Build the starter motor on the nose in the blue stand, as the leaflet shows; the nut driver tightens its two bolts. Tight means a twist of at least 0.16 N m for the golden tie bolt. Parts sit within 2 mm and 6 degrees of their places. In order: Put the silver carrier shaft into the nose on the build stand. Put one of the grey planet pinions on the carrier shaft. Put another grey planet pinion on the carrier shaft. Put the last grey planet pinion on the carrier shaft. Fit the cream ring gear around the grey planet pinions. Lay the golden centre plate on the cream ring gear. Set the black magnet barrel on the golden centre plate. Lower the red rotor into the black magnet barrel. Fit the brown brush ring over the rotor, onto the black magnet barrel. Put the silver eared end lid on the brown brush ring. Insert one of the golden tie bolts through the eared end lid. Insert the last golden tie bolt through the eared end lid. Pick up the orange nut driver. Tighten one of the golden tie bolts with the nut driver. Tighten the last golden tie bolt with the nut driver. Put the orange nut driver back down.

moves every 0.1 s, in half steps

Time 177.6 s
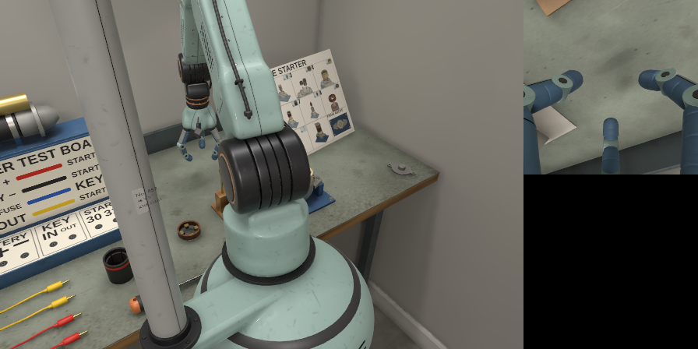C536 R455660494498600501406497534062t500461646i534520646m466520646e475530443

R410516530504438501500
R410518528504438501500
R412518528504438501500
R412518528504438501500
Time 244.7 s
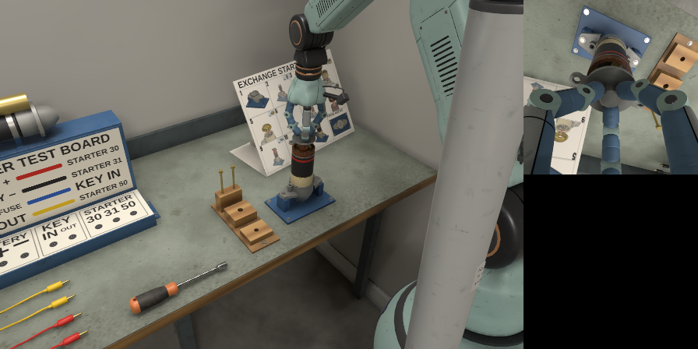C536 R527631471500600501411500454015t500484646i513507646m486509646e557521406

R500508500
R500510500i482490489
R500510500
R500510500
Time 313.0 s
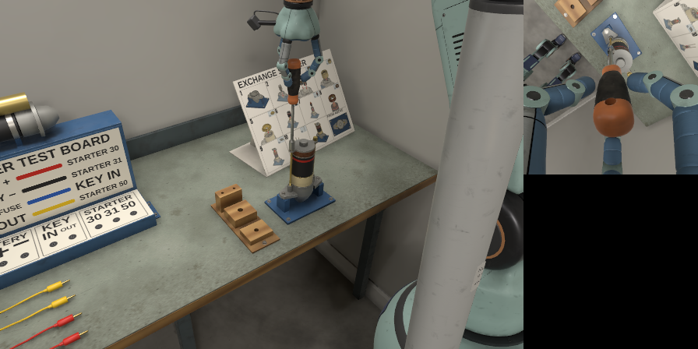C536 R519592466500600500546500589035t500474646i526512647m483513645e561512393

R500500500501400498500t500499500i499501500m495502501
R500500500500400500500t500499500i498501500m494501501
R500500500500400500500
R500500500500402500500t500499500i499501500m497500501
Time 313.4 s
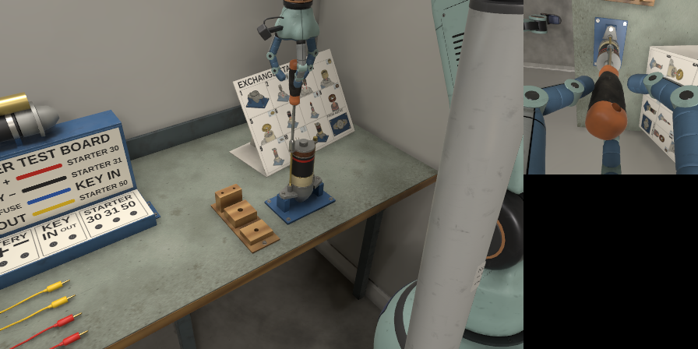C536 R519592466500600500474500596038t500473646i525513647m477514646e561512392

R500500500500400500500i499501500
R500500500500398500500
R500500500500400500500m499500500
R500500500500400500500
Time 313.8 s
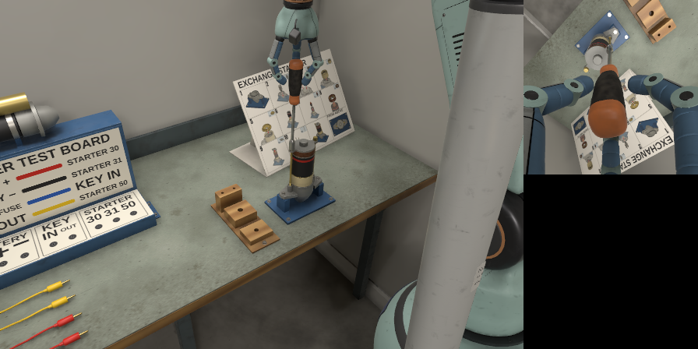C536 R519592466499600500415500552039t500472646i524514647m476514647e561512392

R500500500500400500500
R500500500501398498500
R500500500501400498500
R500500500500400500500
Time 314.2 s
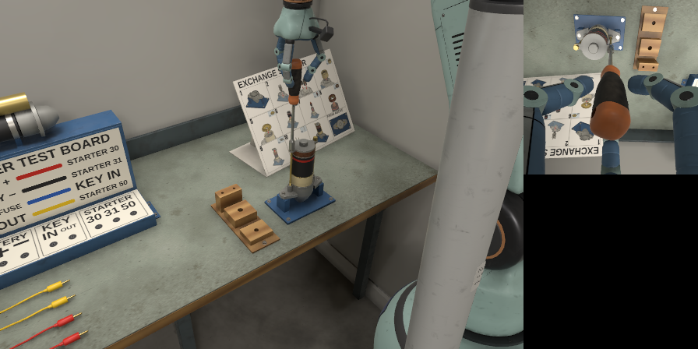C536 R519592466500600500402500479040t500472646i524514647m476514647e560512393

R500498500500400500500
R500498500500398500500
R500500500500400500500
R500500500500404500500
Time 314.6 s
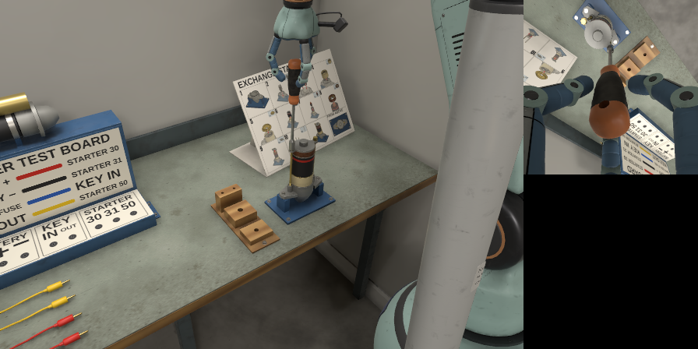C536 R519592466500600500443500418040t500472646i524514647m476514647e560513393

R500500500500434500500
R500500500502474501500
hold
R500500500500500500500
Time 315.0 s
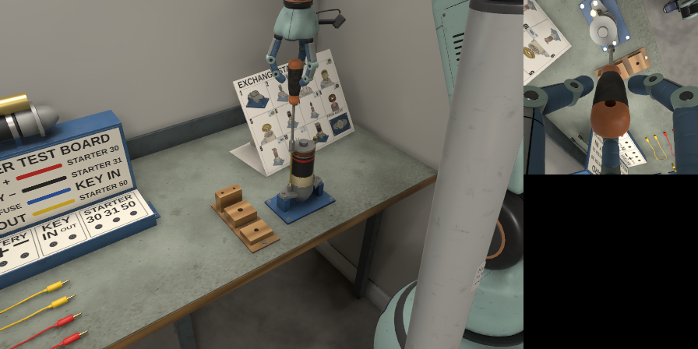C536 R519592466500600501461500408040t500472646i524514647m476514647e561512392

hold
Rt500503500i497498500m503498500
Rt500505500i496498500m504498500
Ri496498500m504498500
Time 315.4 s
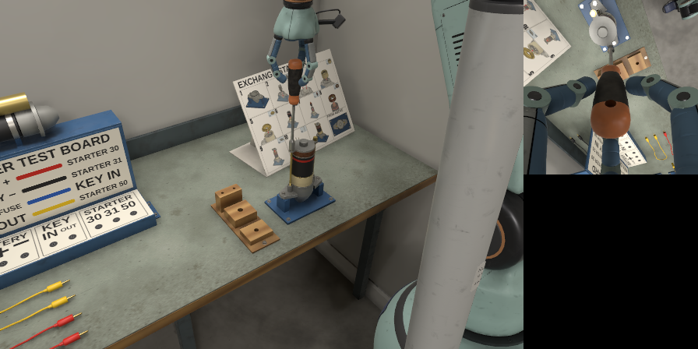C536 R519592466500600500461500408033t500476646i522512647m478513647e561512393

Rt500505500i496498500m504497500
Rt500505500i496497500m504497500
Rt500499500i500499500m504497500
Rt500504498i495497497m505497497
Rt500509496i488493494m511494494
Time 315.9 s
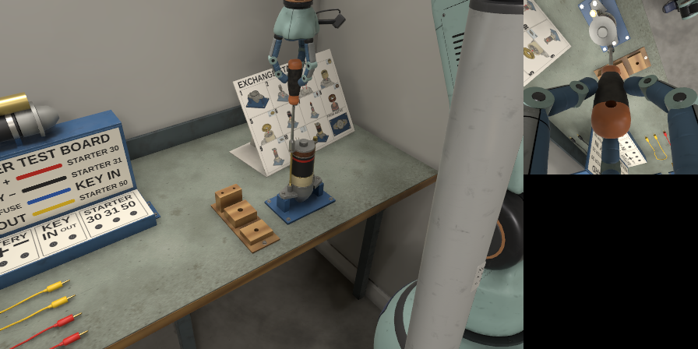C536 R519592466500600500461500408029t500477647i520511647m481510647e561512393

Rt500511496i486493494m512494494
Ri488494495m510495495
Rm510494495
hold
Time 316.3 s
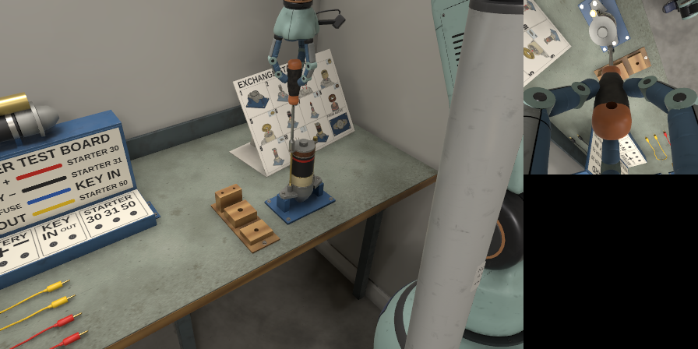C536 R519592466500600500461500408027t500479646i519512646m482511646e561512393

Ri489493495
hold
R500496500
R500492500
R500486500
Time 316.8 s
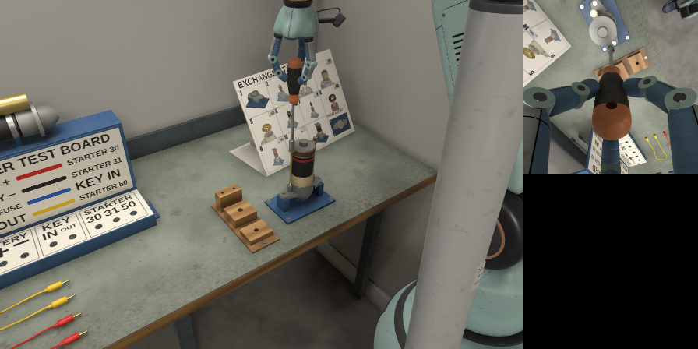C536 R519591466500600500461500408027t500479646i519511646m482511646e561512392

R500480500
R503474503500502500500
R509470505500504500500t500510496i487492494m512493494
R523476515500506500500t500511495i485491493m514492493
